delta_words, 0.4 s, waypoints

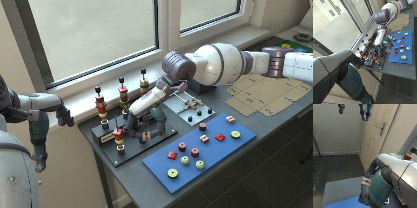R -53 632 616, 3 94 -34, -100 1 -6, 10, tips 25 35 133, 27 77 135, 9 54 83. L -256 459 445, 0 100 0, -15 0 -99, 119, tips 22 14 152, 30 -130 154, 6 -130 154. Base. Camera 1576, -2 62 78, 100 3 0

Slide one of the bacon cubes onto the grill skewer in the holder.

R left 57 up 58 away 39 cw 11 close 10t500503499i501494498m500500497 L right 0 B500500500
